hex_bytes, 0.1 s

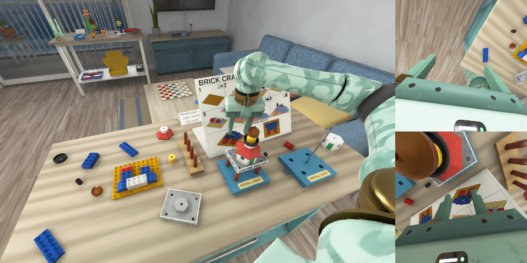R 140 366 415, 0 100 1, -100 0 -1, 44. L -553 217 56, 0 100 0, 83 0 56, 110. Base. Camera 1280, 0 67 74, 100 0 0

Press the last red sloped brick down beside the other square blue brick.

7BA6D98317FC80292398C800800800800800800000800800800
